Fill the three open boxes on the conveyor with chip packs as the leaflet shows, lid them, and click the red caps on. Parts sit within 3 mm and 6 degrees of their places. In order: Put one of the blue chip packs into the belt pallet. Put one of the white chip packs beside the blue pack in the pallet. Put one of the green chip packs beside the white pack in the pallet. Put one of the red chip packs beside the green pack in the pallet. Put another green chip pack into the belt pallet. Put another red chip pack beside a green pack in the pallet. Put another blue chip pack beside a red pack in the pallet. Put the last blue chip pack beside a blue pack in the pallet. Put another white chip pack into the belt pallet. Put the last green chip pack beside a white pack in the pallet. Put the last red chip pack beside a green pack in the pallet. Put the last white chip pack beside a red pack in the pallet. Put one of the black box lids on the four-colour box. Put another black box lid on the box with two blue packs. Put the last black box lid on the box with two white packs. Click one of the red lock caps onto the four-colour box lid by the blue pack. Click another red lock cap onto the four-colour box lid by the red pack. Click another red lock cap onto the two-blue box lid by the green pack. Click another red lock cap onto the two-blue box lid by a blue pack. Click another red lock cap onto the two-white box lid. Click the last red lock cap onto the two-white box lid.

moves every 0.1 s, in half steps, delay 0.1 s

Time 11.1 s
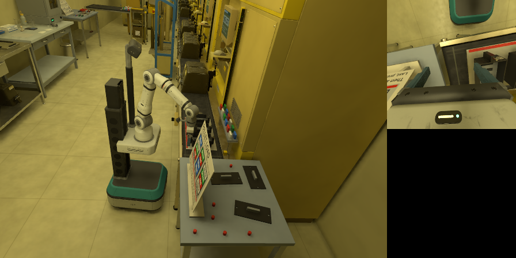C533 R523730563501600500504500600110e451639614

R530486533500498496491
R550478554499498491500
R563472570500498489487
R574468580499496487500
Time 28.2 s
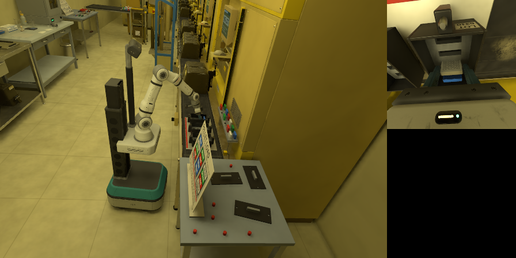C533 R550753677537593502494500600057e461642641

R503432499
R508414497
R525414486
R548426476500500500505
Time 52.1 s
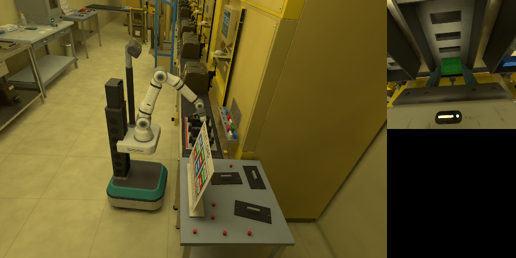C533 R560751640538592503494499600050e464642630

R500512500
R500508500
R500504500
hold
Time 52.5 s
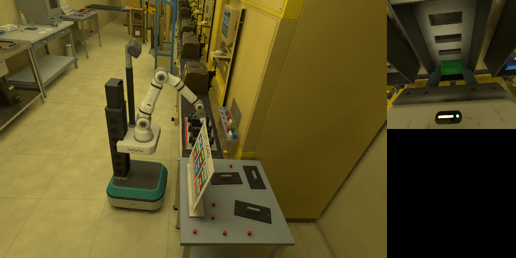C533 R560753640538592503494499600050e465642630

hold
R500500500500500500515
R500500500500500500507
hold
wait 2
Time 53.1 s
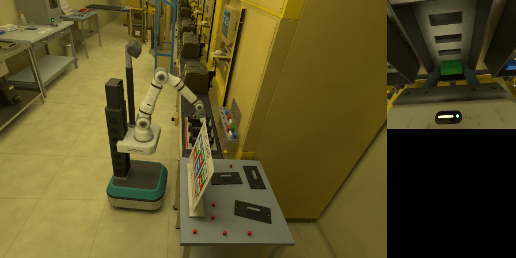C533 R560753640538592503494499600057e465642630

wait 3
R500484500
R500464500
R500436500
R504420501
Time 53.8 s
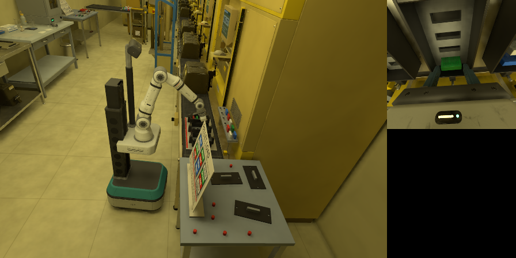C533 R560748640538592503494499600057e463642630

R521416506
R541424511499500502505
R566442519
R582456525500500500503
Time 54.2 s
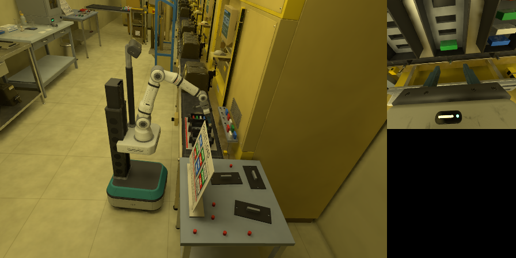C533 R568730642538593503494500600061e461641630

R592464527
R594466528
R594466528
R592468527
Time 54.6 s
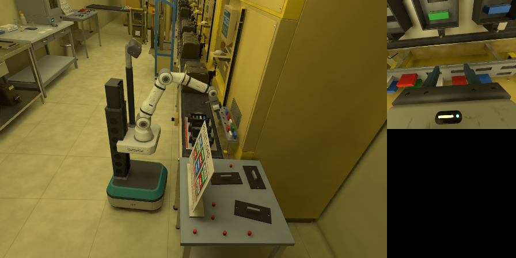C533 R587723648537593503494499600060e476647633

R587468525498500499500
R579472524
R559478519500500500505
R539486511
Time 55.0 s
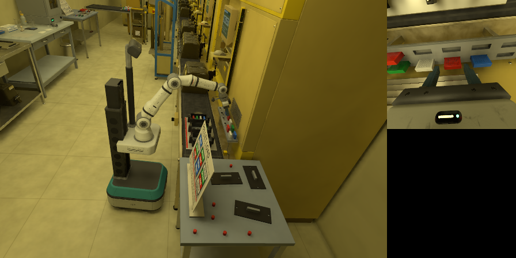C533 R603718653537593502494500600060e490655636

R519492505
hold
R500498500501500498497
hold
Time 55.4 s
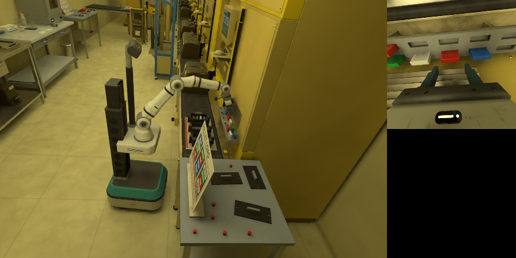C533 R605717654537593503494500600065e492657637

hold
hold
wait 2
R500512500
R498526499
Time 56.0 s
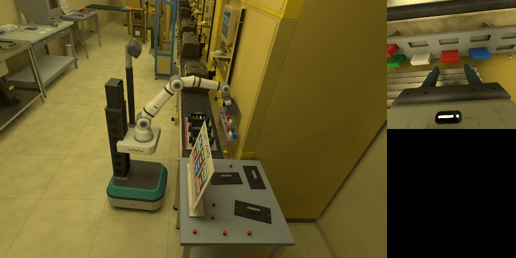C533 R605717654538593503494500600062e492657636

R499538497497500501500
R499542497
R501536498
R498526499
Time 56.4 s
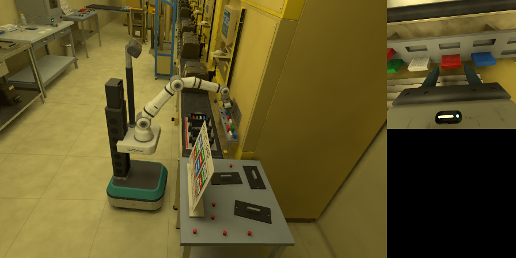C533 R605725653537593502494501600062e493658637

hold
hold
R500498500
R500500500500500500480
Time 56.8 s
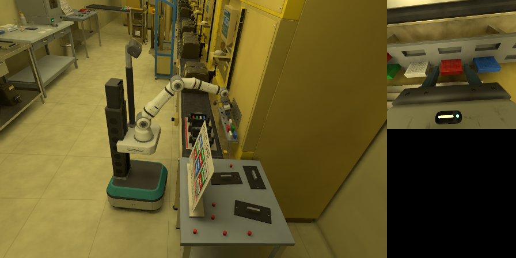C533 R605727653537593502494501600062e493658637

hold
hold
R500500500
hold
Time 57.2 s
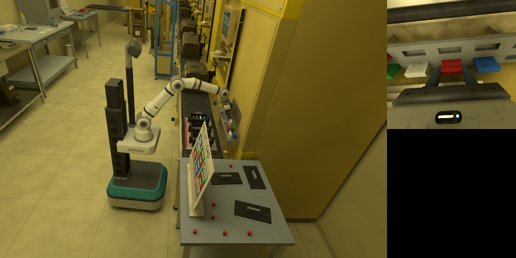C533 R605727653537593502494501600050e493658637

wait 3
R500482500
R496464499
R481462495
R459476490
R432494482
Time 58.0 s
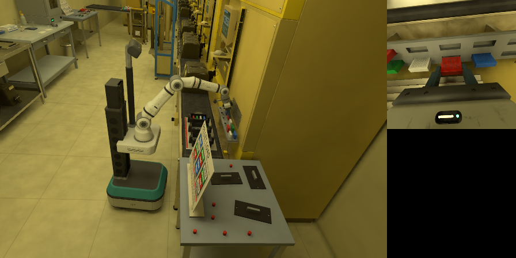C533 R603721653537593502494501600050e488654636

R408506477
R394516474
R391518473500500500500
R389518472
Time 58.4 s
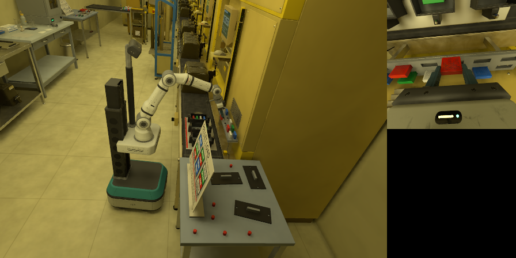C533 R584723648538593502494501600050e470644632

R389516472502500501500
R391520473
R398526475
R421542482
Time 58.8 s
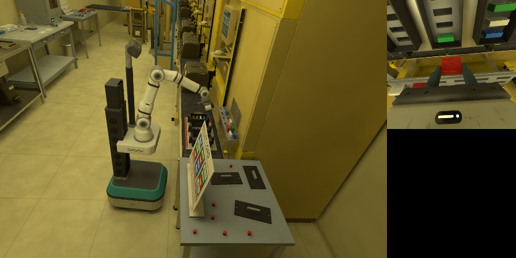C533 R564726643538592503494500600050e455640629

R447558486
R475572492
R490572498
R499562502
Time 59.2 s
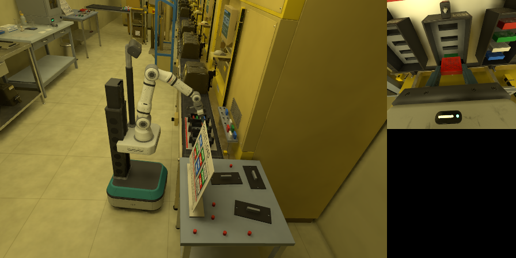C533 R552739640538593503494500600050e451639629

R502544501
R500524500
hold
hold
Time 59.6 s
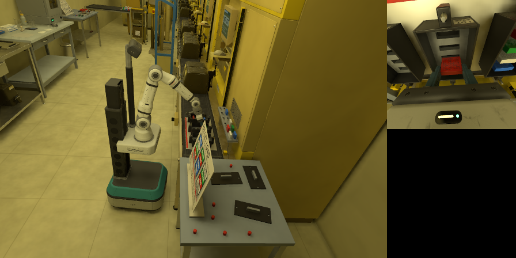C533 R552748640538593503494500600050e455639629

hold
R501500498
R499504497498500499500
R499510497
R500512500
